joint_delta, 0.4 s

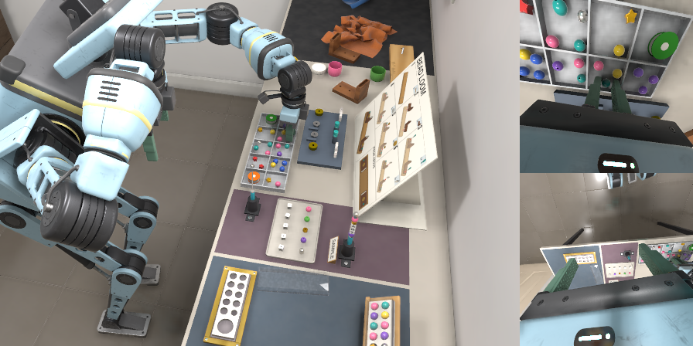R joints 155 52 -72 119 -47 115 -100, 326 -236 336, 0 0 -100, 0 100 0, 110. L joints 119 21 -93 72 90 -86 38, 610 120 22, -1 -1 -100, 23 97 -1, 20. Torso joints 350. Base. Camera 568 -974 1031, -3 68 -73, 100 5 0

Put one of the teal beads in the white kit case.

L500500500500499501500480
